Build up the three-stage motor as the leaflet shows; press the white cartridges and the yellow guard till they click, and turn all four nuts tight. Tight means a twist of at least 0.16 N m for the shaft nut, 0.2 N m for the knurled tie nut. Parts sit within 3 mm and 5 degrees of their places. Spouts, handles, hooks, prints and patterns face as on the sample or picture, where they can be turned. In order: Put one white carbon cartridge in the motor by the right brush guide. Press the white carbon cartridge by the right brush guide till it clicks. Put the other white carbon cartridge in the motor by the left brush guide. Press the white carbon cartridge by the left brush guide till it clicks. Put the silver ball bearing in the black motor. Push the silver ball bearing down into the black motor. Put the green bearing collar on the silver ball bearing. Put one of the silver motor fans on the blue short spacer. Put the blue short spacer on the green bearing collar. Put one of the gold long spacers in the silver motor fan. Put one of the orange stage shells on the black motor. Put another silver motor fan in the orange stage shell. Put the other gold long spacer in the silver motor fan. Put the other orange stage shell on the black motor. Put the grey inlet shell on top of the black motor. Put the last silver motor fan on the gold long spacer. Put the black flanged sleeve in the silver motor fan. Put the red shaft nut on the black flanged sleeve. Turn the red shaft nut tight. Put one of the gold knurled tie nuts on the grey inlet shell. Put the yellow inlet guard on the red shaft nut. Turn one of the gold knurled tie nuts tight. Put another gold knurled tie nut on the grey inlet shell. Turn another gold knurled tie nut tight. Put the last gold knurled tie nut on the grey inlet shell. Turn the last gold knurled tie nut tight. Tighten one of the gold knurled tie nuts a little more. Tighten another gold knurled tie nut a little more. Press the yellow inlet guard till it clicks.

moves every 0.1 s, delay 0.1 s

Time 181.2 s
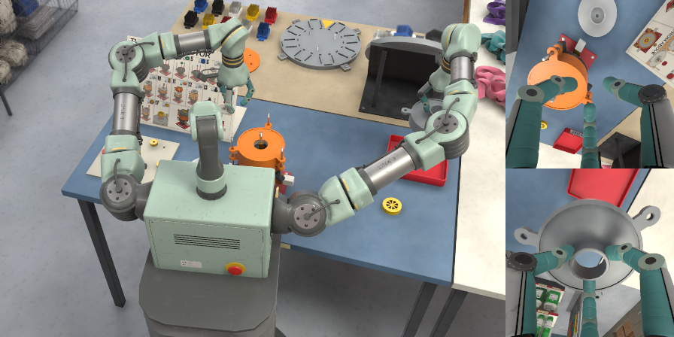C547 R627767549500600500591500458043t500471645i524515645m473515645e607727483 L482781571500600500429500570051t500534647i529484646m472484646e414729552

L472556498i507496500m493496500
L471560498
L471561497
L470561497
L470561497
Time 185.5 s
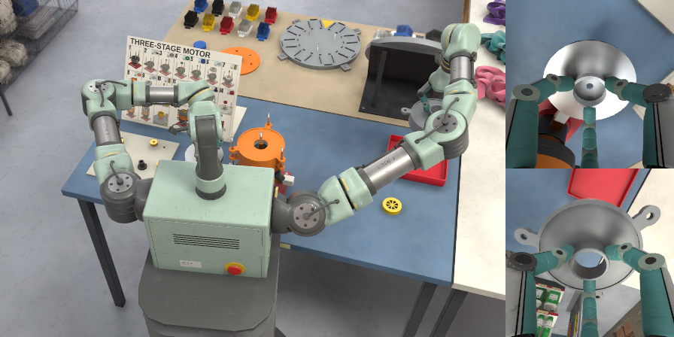C547 R627767549500600500591500458043t500471645i525515645m474515645e608727483 L458825570500600501429500570042t500529645i526485645m476486645e390760553

L505425497
L505425497500501500500t500469484i463523474
L511428495
L520432492
L535443487
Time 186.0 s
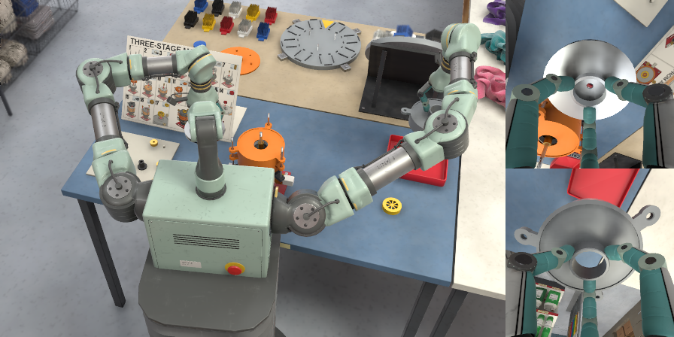C547 R627767549500600500591500458043t500471645i525515645m474515645e608727483 L461795569500600500430500571042t500530645i526485645m476486645e392741551

L549457483
L560474480500501500500
L566487478
Ri460475469m543473464 L567495477
L567498477
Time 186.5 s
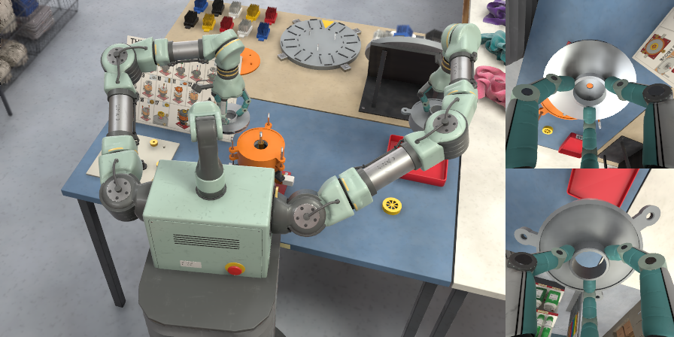C547 R627767549500600500591500458043t500471645i525515645m474515645e608727484 L483782563499600500430499572042t500530645i526485645m476486645e411729552

L558502480
L543507484500501499500
L525509490
hold
hold
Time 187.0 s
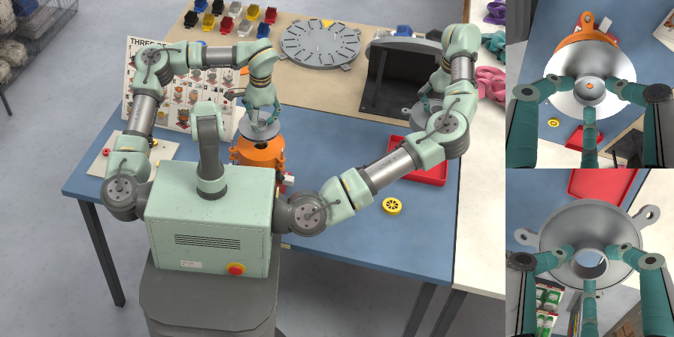C547 R627767549500600500591500458043t500471645i525514645m474515645e607727483 L503784556500600500431500572042t500530645i526485645m476486645e432730552

L499500499
hold
hold
L500503499
L500508499
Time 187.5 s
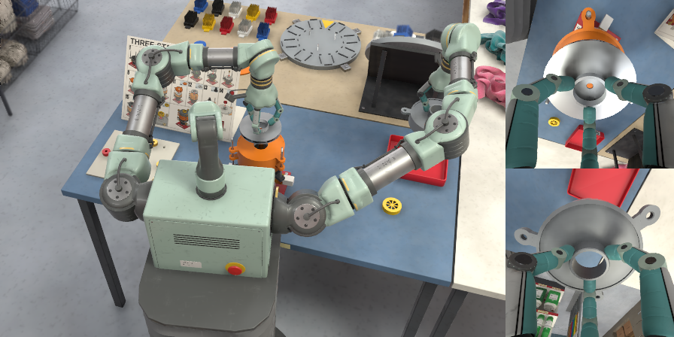C547 R627767549500600500591500458043t500471645i525514645m474515645e607727483 L503784556500600500431500572042t500530645i526485645m476486645e433731552

L500511499
L499511499
hold
hold
hold
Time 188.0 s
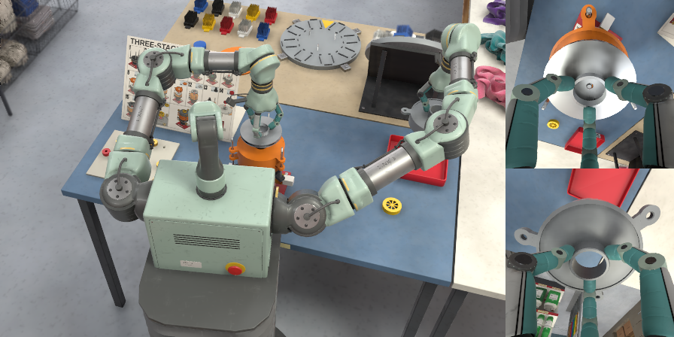C547 R627767549500600500591500458043t500471645i525514645m474515645e607727483 L504789556500600500431500572042t500530645i526485645m476486645e433733553

hold
L499506499
L499513499
L498521499
L498523499
L498520499
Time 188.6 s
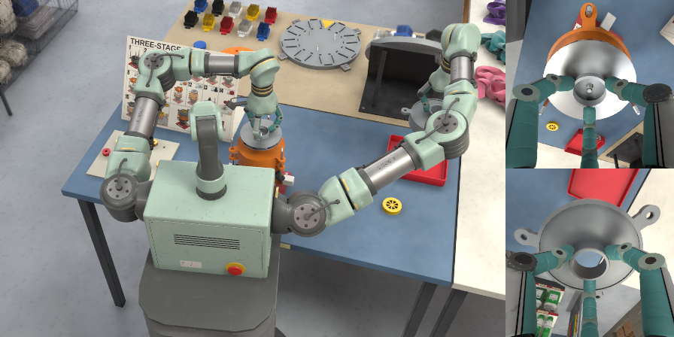C547 R627767549500600500591500458043t500471645i525514645m474515645e607727484 L504792556500600500431500572042t500530645i526485645m476486645e433736553

L499515499
hold
L499503499
hold
hold
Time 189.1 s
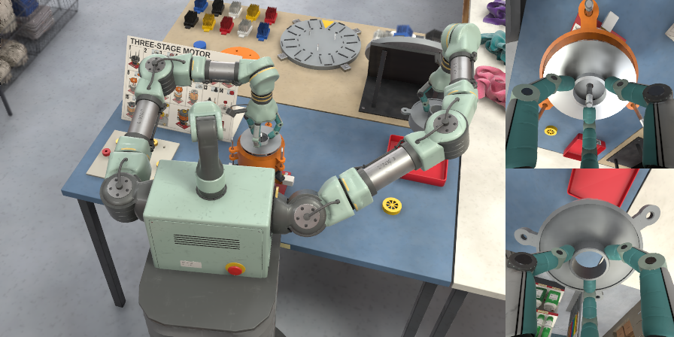C547 R627767549500600500591500458043t500471645i525514645m474515645e607727484 L504798556500600500431500572042t500530645i526485645m476486645e433740555

L499501499500499500500t500475490i470519483m529518483
L499499499t500491497i489507496m511507496
L499490499t500501500i500500501m499500500
L497478499t500502500i501499500m498499500
L491461501500501500500t500503500i502498500m498499500
L481452502
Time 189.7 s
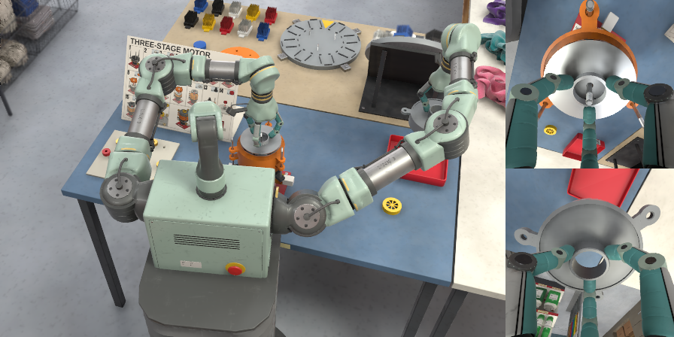C547 R627767550500600500591500458043t500471645i525514645m474515645e607727484 L504796556500600500430500572047t500532645i528484646m474485645e433738554

L463461505i503498500m496498500
L445479508t500502501i503498501m495497501
L433498511t500502501
L428510512t500503501
Rt499536480i461476470m543472463 L430519512m498499501
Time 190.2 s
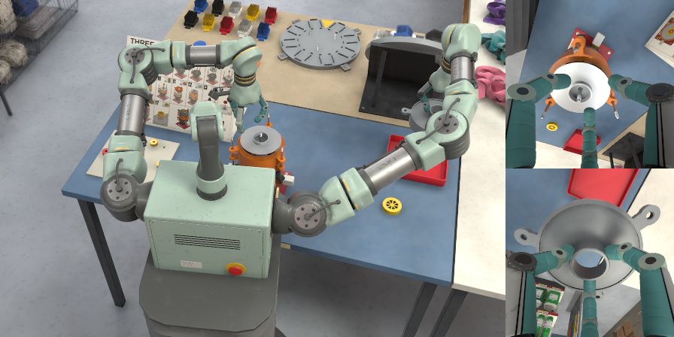C547 R627767549500600500591500458043t500471645i525514645m474515645e607727484 L486784560500600500431500572055t500535646i531482646m470482646e413731553

L432525511
L435532510
L437536510
L438539510
L439540510
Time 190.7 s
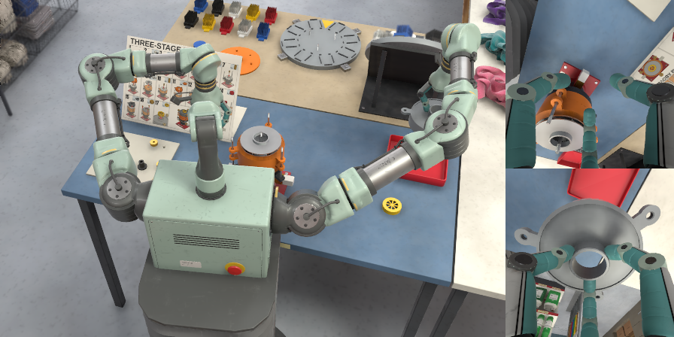C547 R627767549500600500591500458043t500471645i525514645m474515645e608727483 L462795564500600500431500572057t500537646i531482646m468481647e392738550

L439540510
L439540510
L439540510
L439540510
L439540509
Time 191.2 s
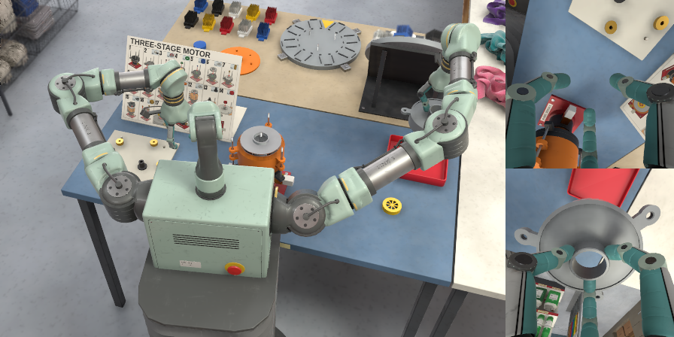C547 R627767549500600500591500458043t500471645i525514645m474515645e608727484 L438811568500600500431500572057t500537646i531482646m468481647e372748543

L439540510
L440539510
L442538510
L452531507
L463524505
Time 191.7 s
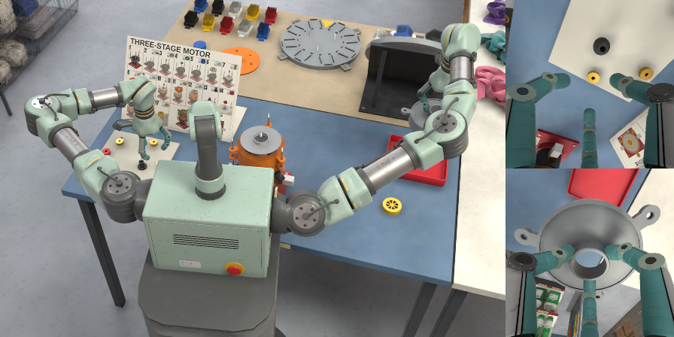C547 R627767549500600500591500458043t500471645i525514645m474515645e608727484 L411829573500600500431500572057t500537646i531482646m468481647e354759530

L478513503
hold
hold
hold
hold
